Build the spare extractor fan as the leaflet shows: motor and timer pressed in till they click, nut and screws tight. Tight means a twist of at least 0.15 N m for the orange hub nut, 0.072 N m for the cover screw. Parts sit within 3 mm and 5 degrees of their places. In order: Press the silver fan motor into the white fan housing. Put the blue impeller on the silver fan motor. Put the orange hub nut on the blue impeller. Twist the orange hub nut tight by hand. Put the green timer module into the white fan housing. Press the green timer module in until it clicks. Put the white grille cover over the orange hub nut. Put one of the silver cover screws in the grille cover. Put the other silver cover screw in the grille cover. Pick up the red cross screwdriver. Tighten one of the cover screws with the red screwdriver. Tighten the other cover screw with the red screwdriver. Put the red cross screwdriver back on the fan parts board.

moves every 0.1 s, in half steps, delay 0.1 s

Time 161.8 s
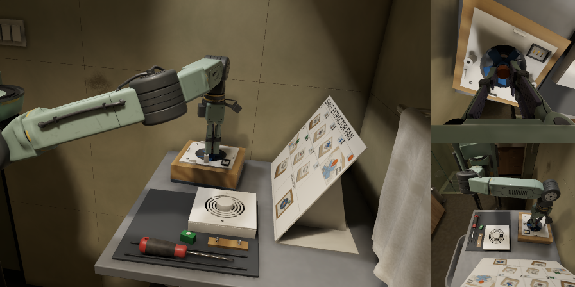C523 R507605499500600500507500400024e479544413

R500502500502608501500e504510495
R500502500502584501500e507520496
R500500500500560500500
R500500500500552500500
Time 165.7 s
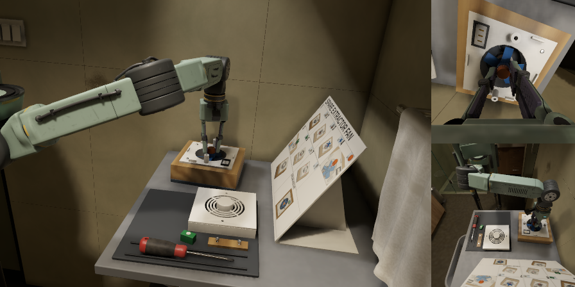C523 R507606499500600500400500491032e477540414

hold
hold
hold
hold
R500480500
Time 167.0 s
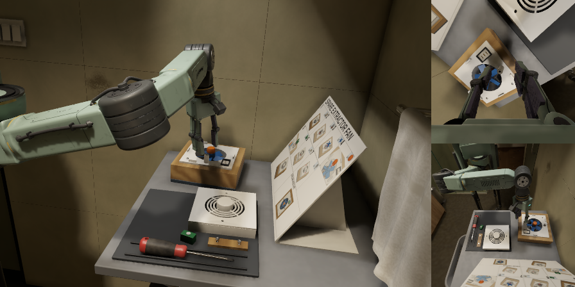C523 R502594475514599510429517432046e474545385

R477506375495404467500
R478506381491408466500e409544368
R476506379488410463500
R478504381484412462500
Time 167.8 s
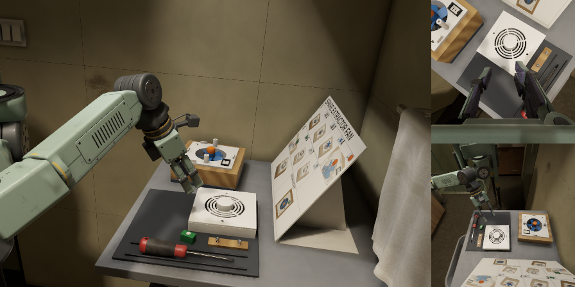C523 R492596422541586531560500420046e423575330

R481504397473430457500
R485504421478448467500
R489504449486466477500
R496502476493482490500
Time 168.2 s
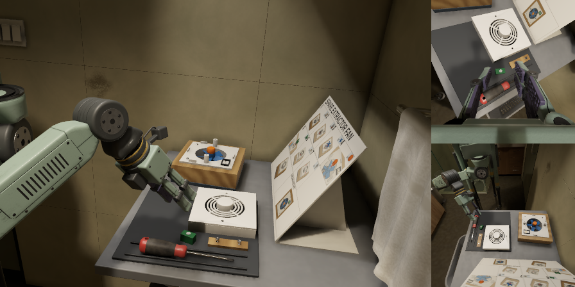C523 R489596405549579537582472451046e401591327

hold
hold
R500500500
hold
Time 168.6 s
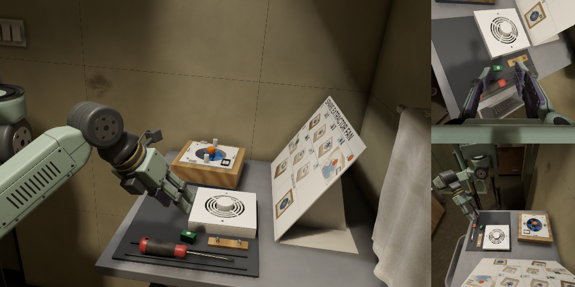C523 R489596404549579537583470453046e400592327

hold
hold
R507510506490500512500
R514524510480500528500
R522536517470500541500
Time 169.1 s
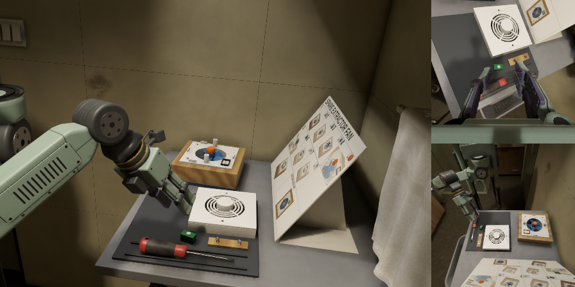C523 R489598405545583534585473455046e403589327

R524540519464500548500
R526540520461500549500
R524540519464500546500
R517542513472500534500
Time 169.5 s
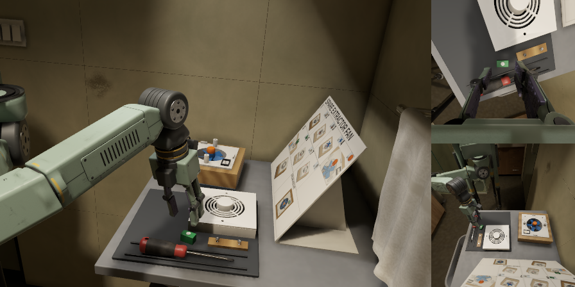C523 R495607409509599508591495459046e434566335

R510544507482500520500
R503542503
R499542502
R500538500500500500500
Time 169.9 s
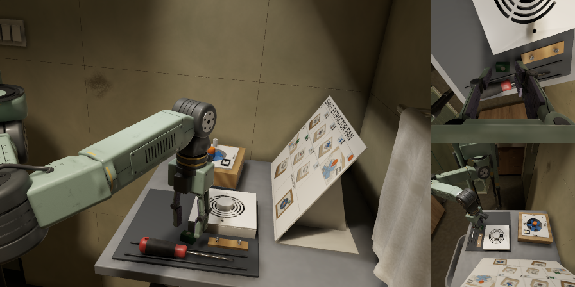C523 R496615410500600500591500459046e441564339

R500532500500500500473
R500518500
hold
hold
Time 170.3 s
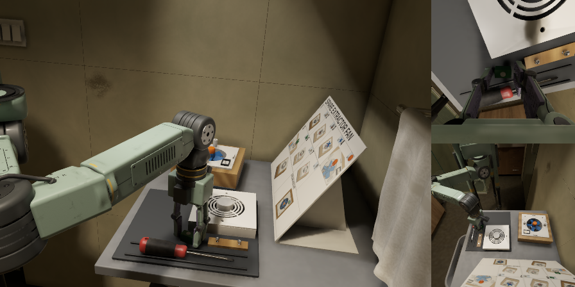C523 R496621410500600500591500459035e441567339

hold
hold
hold
hold
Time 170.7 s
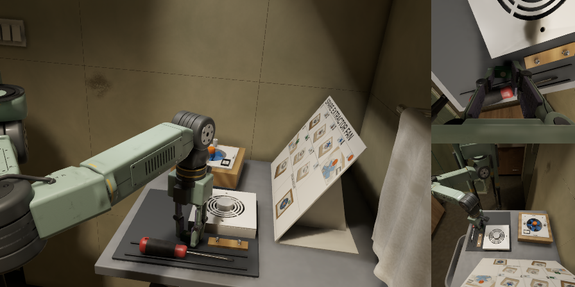C523 R496620410500600500591500459031e441567339

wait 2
R500486500
R500466500
R500434500e503474505
R501412504500502500500e500444508
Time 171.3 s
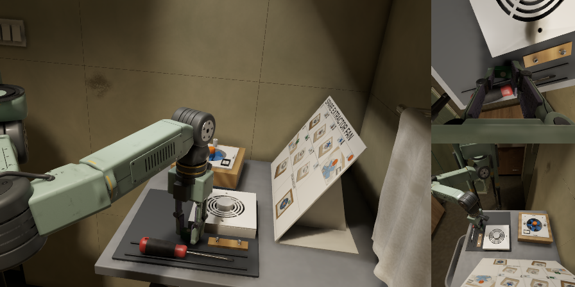C523 R496616410500600500591500459031e441564339

R505410518500510500500e507420521
R512422539500520500500e520420533
R520450568499536502500
R528474593500548500500
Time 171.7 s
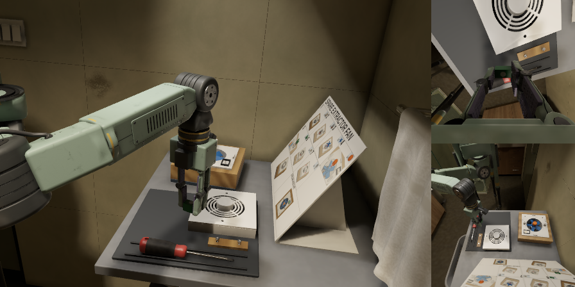C523 R497600414500600500588499453031e443552343

R533490609500556500500e576478576
R533496618502560499500e576484584
R535500620502564499500e570480591
R535500620501564498500
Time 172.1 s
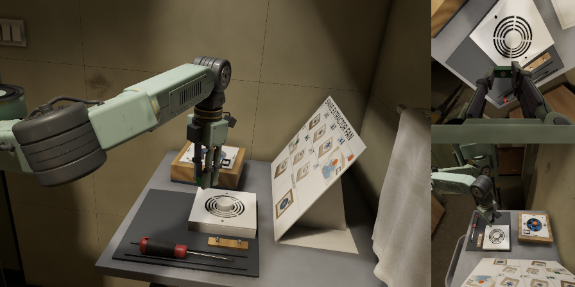C523 R504596435499600500564500423031e458546358

R536500622501564498500
R536502622501564498500e552488608
R536502622501564498500e550502610
R536502616501560498500e540506607
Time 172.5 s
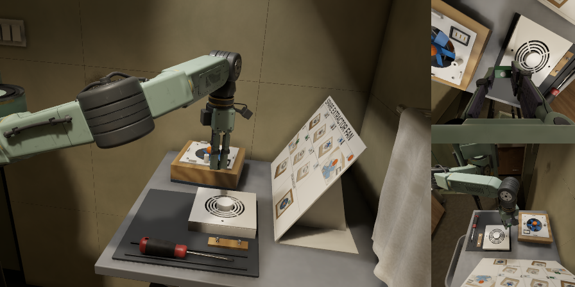C523 R511596460499600499524500403031e470541380

R532508607501554498500
R526520584501546498500
R515530550501528496500
R508536517
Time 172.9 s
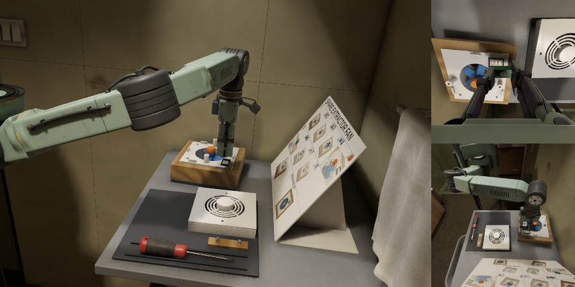C523 R518599483499600499482499402031e478543404

R502526501
R501512498502500501500
hold
R501500498
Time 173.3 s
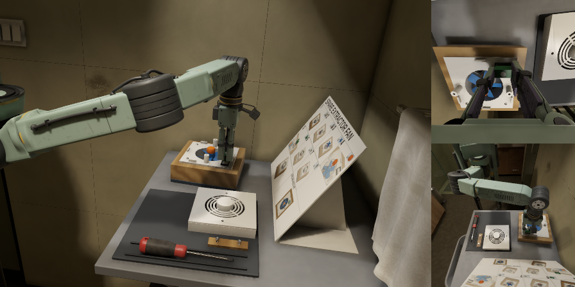C523 R518603484500600500481500402031e478544403

hold
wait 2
R498502499
R496504501
R496508501500502500500
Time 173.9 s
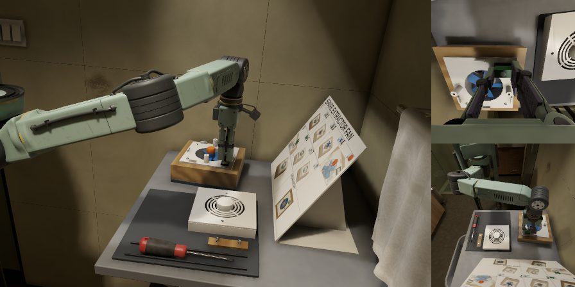C523 R518603484500600500481500402031e478545403

R498510501
R498512499
R498512499
R500514500
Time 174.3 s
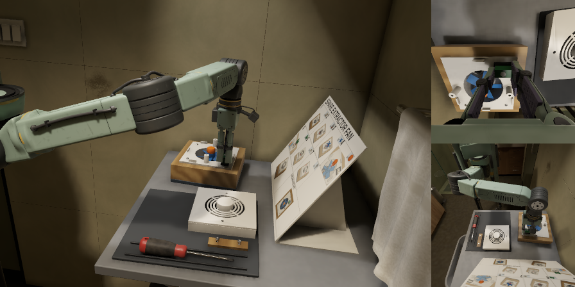C523 R517604484500600500480500402031e478545403

R500520500
R500524500
R500528500
R500532500
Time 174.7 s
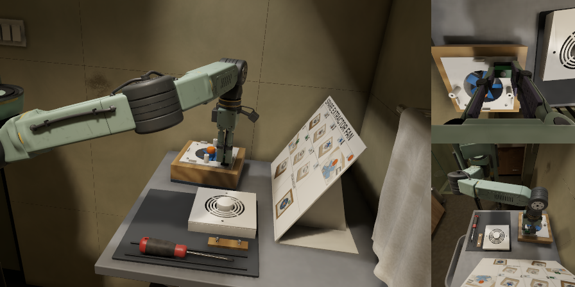C523 R517605484500600500480500402031e478545403

R500536500
R498540499
R498542499
R498536499
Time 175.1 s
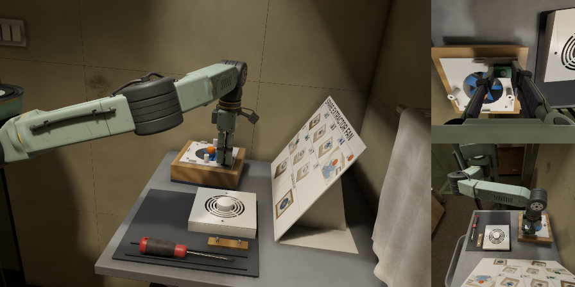C523 R518606484501600501479501402031e479546402

hold
R498532499
R498528499
R498522501
R498518501
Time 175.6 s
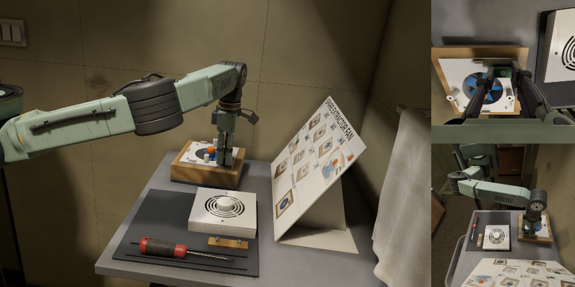C523 R518606484501600500479501402031e478546403

R498512501
R498508499
R498502499
hold
R498502501
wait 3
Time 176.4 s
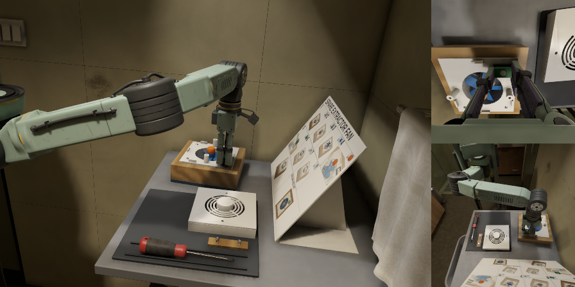C523 R518606484501600500479501402031e478546402

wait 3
R498506501
R498510501
R498514501
R498520501
R498524501
R498528501
R498532501
R498536501
R498540501499498502500
R498544501
hold
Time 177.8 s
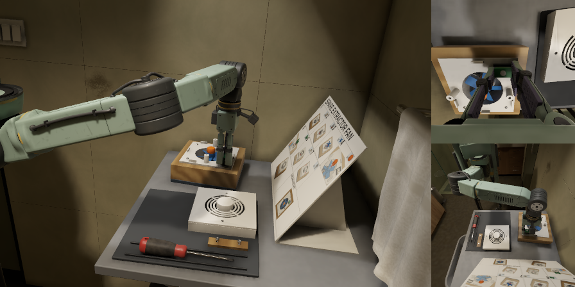C523 R518606484501600500479500402031e479546403

R504506501500500500500
R499506502499500502500
R499506502
hold
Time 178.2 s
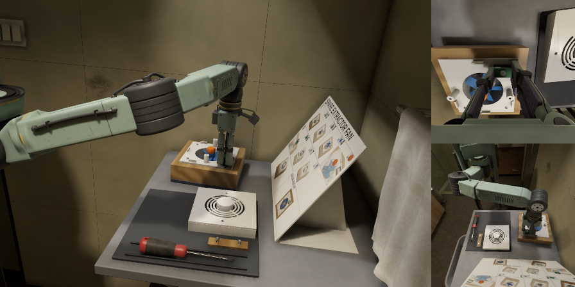C523 R518606484500600500479500402031e478546403

hold
hold
R498506499500498500500
R496504501
R496502499
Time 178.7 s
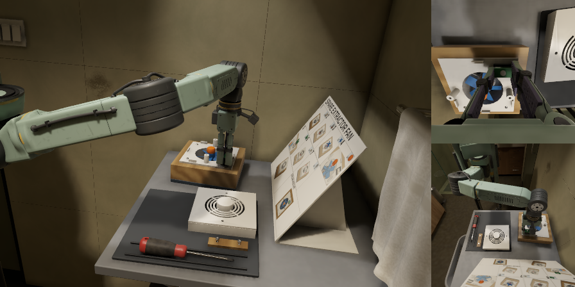C523 R518606484500600500480500402031e478546403

R496504499499498502500
R496508499
R498514501499498502500
R496518501
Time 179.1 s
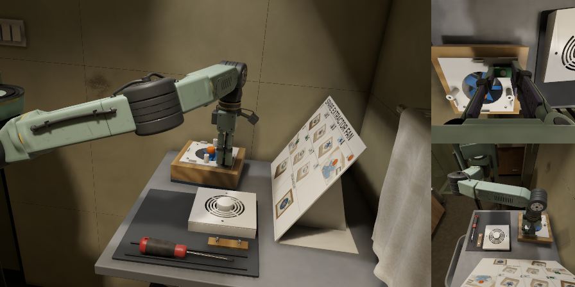C523 R517606484500600500480500402031e478546402

R496524501
R496528499
R496532499
R496538499
R496542501
R496546501
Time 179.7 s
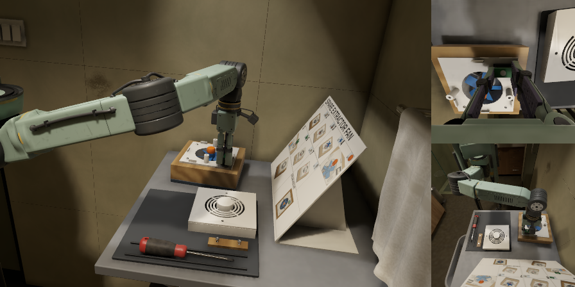C523 R517606484501600500480500402031e479546403

R504504501500500500500
hold
hold
hold
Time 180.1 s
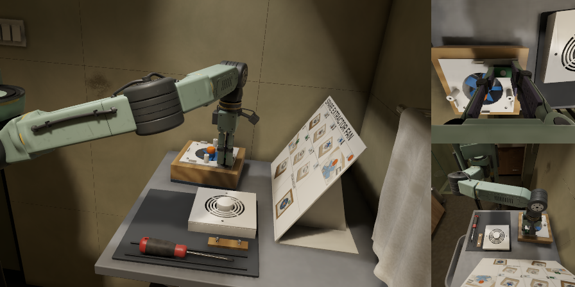C523 R518606484501600500480500402031e478546403

R499506502
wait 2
R498504501499500502500
R498502501
R498504501
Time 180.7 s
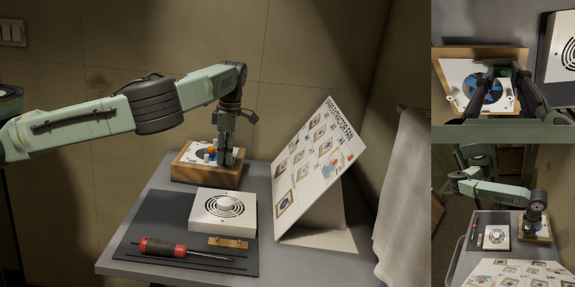C523 R518606484500600500480500402031e478546403

R498508501
R498512501499500502500
R498516501
R498522501
R498526501
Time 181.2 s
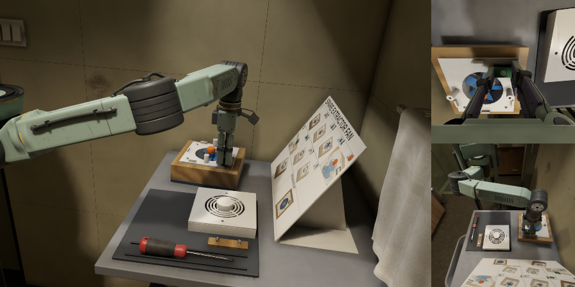C523 R518606484500600500480500402031e479546403

R498532501
R498536499
R498540499
R498546499
hold
R504506501500500500500
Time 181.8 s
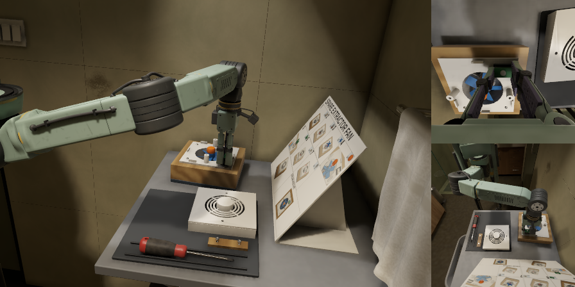C523 R518606484501600500480500402031e479546403

hold
hold
hold
hold
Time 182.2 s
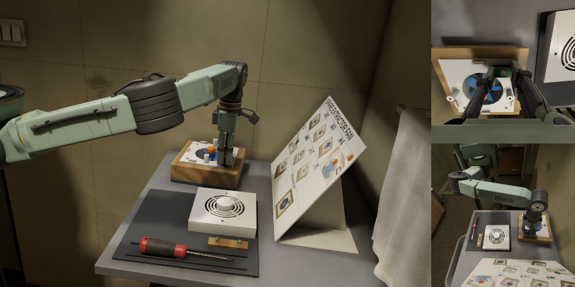C523 R518606484501600500480500402031e478546403

hold
R499506502
R498504501
R496502501501500502500
R496506501
R498510501
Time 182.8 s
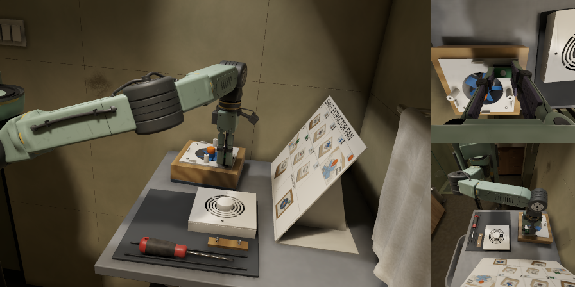C523 R518606484500600500480500402031e478546403

R499514502
R499518502
R499524502
R499528502
R500532500
R500538500
R500542500
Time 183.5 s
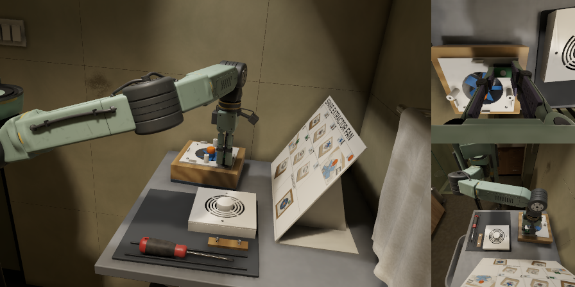C523 R517606484500600500480500402031e479546403

R499546502
R504506501500500500500
hold
hold
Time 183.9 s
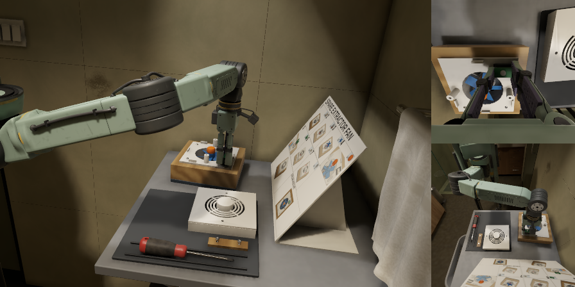C523 R518606484500600500480500402031e478546403

R501506502
hold
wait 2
R499504502
R498502501
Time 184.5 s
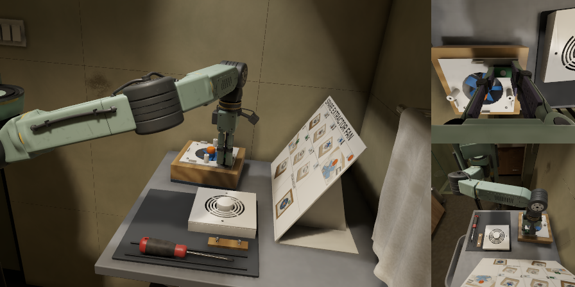C523 R518606484500600500480500402031e478546403

R498504501
R498508501
R499514502
R499518502
R500522500
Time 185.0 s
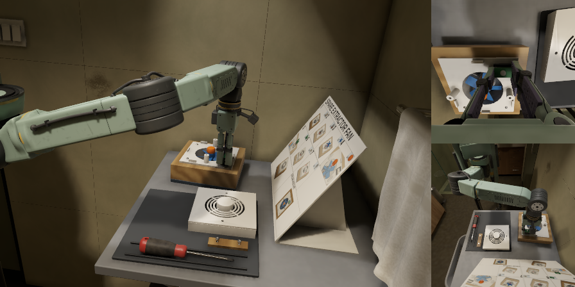C523 R518606484501600500480500402031e478545403

R500528500
R500532500
R499536502
R499542502
R500546500
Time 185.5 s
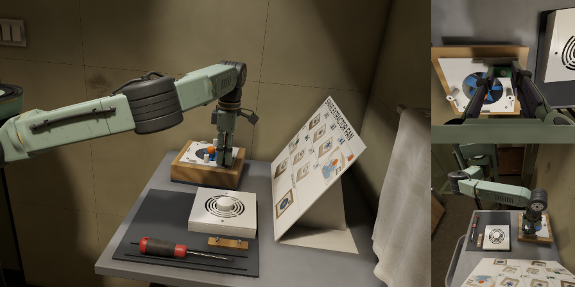C523 R518606484501600500480500402031e479546403

R504506501
hold
hold
hold
hold
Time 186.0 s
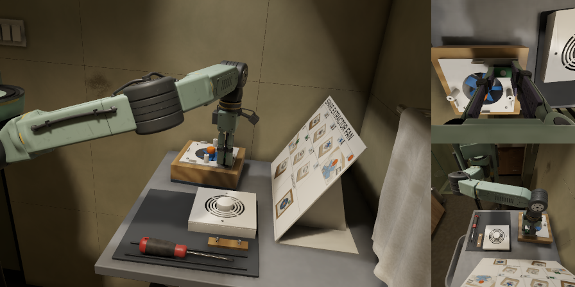C523 R518606484500600500480500402031e478546403

hold
R499502502
R499498502
R502498501
R504498501
R504500501
R502502501
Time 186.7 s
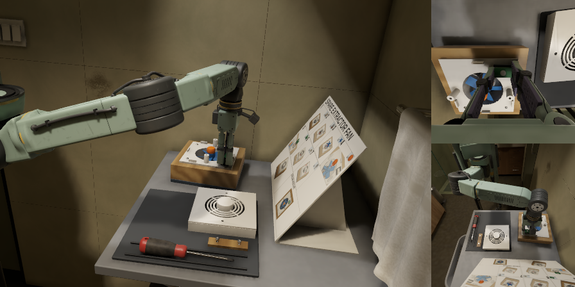C523 R518606484500600500480500402031e478545403

hold
hold
hold
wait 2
R500502500500500500510
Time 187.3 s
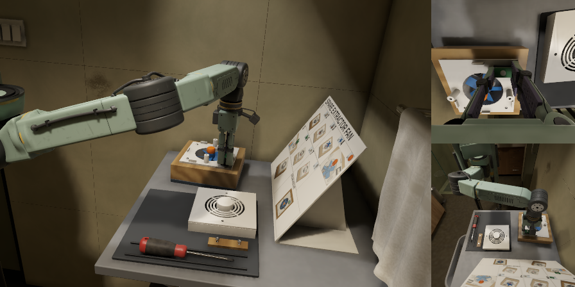C523 R518606484500600500480500402031e478545403

R500502500500500500508
hold
R500500500
R500498500
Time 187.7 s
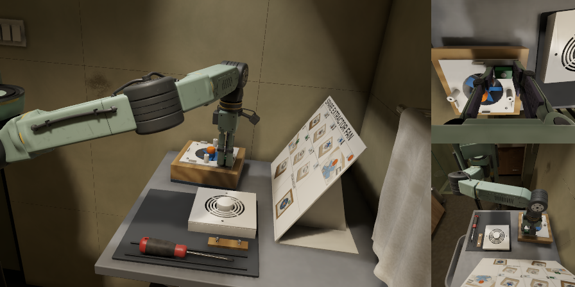C523 R518606484500600500480500402039e478545403

R500494500
R498494499
hold
hold
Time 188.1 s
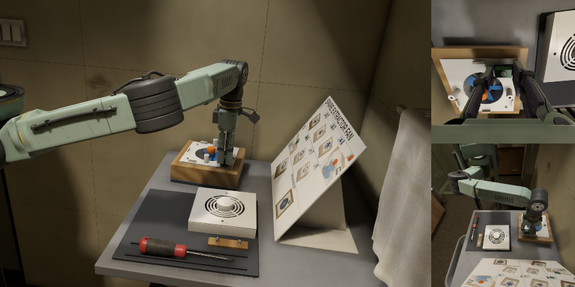C523 R518605484500600500480500402039e478545403

hold
hold
hold
R500498500
R500496500500500500480
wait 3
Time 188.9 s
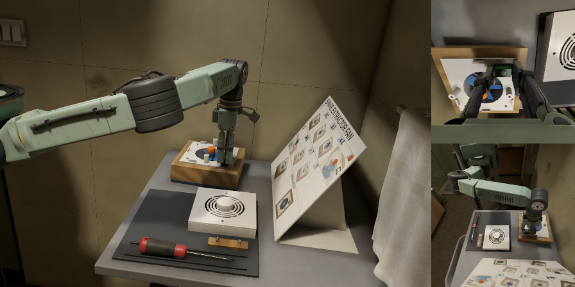C523 R518605484500600500480500402032e478545403

hold
hold
hold
hold
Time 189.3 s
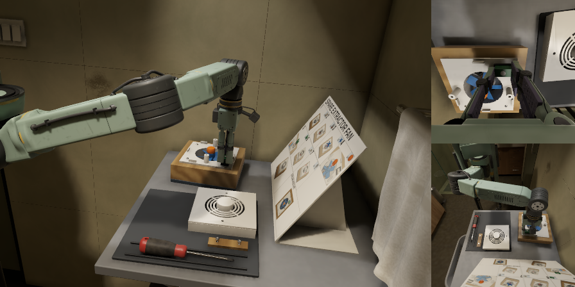C523 R518605484500600500480500402031e478545403

R500504500
R500508500
R500512500
R500516500
R500520500
R500526500
R500528500
R502530501
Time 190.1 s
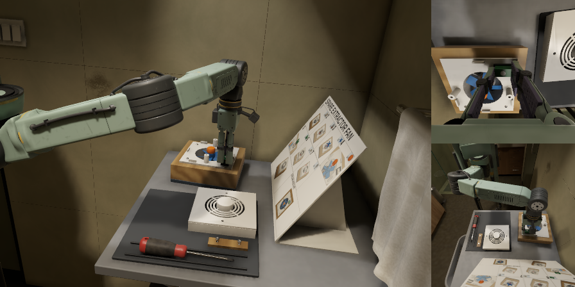C523 R518605484501600500479500402031e478545403

R502532501
hold
R502530501
R502526501
R502520501
R502516501
R500510500
R500506500
